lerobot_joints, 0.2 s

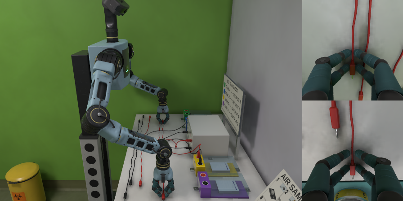R joints -13 54 -21 92 48 -62 16, 314 -402 15, 0 0 -100, 100 1 0, 8, tips 19 -12 131, 19 12 131, -19 13 131, -19 -14 131. L joints -16 40 -15 99 34 -72 20, 308 336 15, 0 0 -100, -100 -4 0, 4, tips 19 9 131, 19 -10 131, -19 -14 131, -19 14 131. Torso joints 857. Base. Camera 323 -1250 763, -6 94 -34, 100 5 -2
{"right_j1.pos": -13.1, "right_j2.pos": 53.9, "right_j3.pos": -20.7, "right_j4.pos": 92.4, "right_j5.pos": 47.7, "right_j6.pos": -62.2, "right_j7.pos": 15.7, "right_grip.pos": 7, "right_thumb_x.pos": 18.8, "right_thumb_y.pos": -12.0, "right_thumb_z.pos": 130.9, "right_index_x.pos": 18.6, "right_index_y.pos": 12.3, "right_index_z.pos": 131.1, "right_middle_x.pos": -18.6, "right_middle_y.pos": 13.2, "right_middle_z.pos": 131.3, "right_ring_x.pos": -18.6, "right_ring_y.pos": -13.7, "right_ring_z.pos": 131.0, "left_j1.pos": -16.5, "left_j2.pos": 40.4, "left_j3.pos": -14.8, "left_j4.pos": 99.0, "left_j5.pos": 33.7, "left_j6.pos": -71.9, "left_j7.pos": 20.1, "left_grip.pos": 3, "left_thumb_x.pos": 18.8, "left_thumb_y.pos": 9.5, "left_thumb_z.pos": 130.8, "left_index_x.pos": 18.6, "left_index_y.pos": -10.4, "left_index_z.pos": 130.8, "left_middle_x.pos": -18.6, "left_middle_y.pos": -14.0, "left_middle_z.pos": 130.9, "left_ring_x.pos": -18.6, "left_ring_y.pos": 13.6, "left_ring_z.pos": 131.0, "t1.pos": 856.8, "forward.pos": 0.0, "left.pos": 0.0, "turn_left.pos": 0.0}

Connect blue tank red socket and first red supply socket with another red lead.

{"right_j1.pos": -13.0, "right_j2.pos": 53.9, "right_j3.pos": -20.8, "right_j4.pos": 92.4, "right_j5.pos": 47.6, "right_j6.pos": -62.3, "right_j7.pos": 15.7, "right_grip.pos": 0, "right_thumb_x.pos": 18.8, "right_thumb_y.pos": -7.1, "right_thumb_z.pos": 130.9, "right_index_x.pos": 18.6, "right_index_y.pos": 7.3, "right_index_z.pos": 131.1, "right_middle_x.pos": -18.6, "right_middle_y.pos": 14.2, "right_middle_z.pos": 131.3, "right_ring_x.pos": -18.6, "right_ring_y.pos": -14.9, "right_ring_z.pos": 130.8, "left_j1.pos": -16.3, "left_j2.pos": 40.3, "left_j3.pos": -15.0, "left_j4.pos": 98.5, "left_j5.pos": 33.7, "left_j6.pos": -71.7, "left_j7.pos": 19.9, "left_grip.pos": 0, "left_thumb_x.pos": 18.8, "left_thumb_y.pos": 5.7, "left_thumb_z.pos": 130.9, "left_index_x.pos": 18.6, "left_index_y.pos": -6.4, "left_index_z.pos": 130.8, "left_middle_x.pos": -18.6, "left_middle_y.pos": -14.9, "left_middle_z.pos": 130.9, "left_ring_x.pos": -18.6, "left_ring_y.pos": 14.7, "left_ring_z.pos": 131.0, "t1.pos": 856.6, "forward.pos": 0.1, "left.pos": 0.0, "turn_left.pos": 0.0}
